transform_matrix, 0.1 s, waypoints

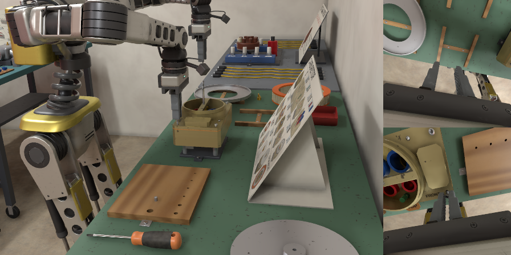R 373 -86 141, 0 0 -100, 1 -100 0, 8. L 355 323 213, 0 0 -100, 1 -100 0, 32. Base. Camera 693 -1163 529, -24 90 -36, 97 24 -4
right matrix: 1.000 0.012 -0.003 0.373 0.012 -1.000 -0.002 -0.086 -0.003 0.002 -1.000 0.141; gripper: 0.008
left matrix: 1.000 0.010 -0.002 0.355 0.010 -1.000 -0.002 0.323 -0.002 0.002 -1.000 0.213; gripper: 0.032
base: 0.000 0.000 0.000

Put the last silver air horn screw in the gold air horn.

right matrix: 1.000 0.011 -0.002 0.373 0.011 -1.000 -0.004 -0.086 -0.002 0.004 -1.000 0.140; gripper: 0.005
left matrix: 1.000 0.022 -0.001 0.355 0.022 -1.000 0.000 0.323 -0.001 0.000 -1.000 0.213
